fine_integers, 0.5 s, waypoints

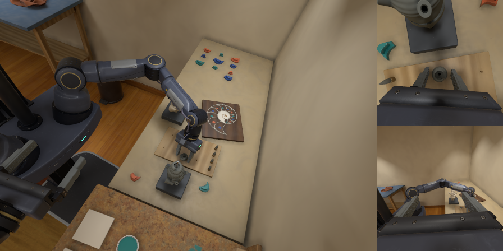R 402 -121 441, -19 98 -7, 98 19 -2, 110. L 591 238 32, 2 -33 -94, -99 14 -7, 54. Base. Camera 712 -205 875, -17 58 -79, 88 45 14
40223,-12143,44073,-11202,-13387,-10233,11000,59095,23799,3211,18936,-22092,3961,5420,0,0,0

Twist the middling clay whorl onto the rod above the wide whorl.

40227,-12147,44050,-11191,-13397,-10247,11000,59110,23791,3238,18903,-22055,4077,3266,-6,-3,0
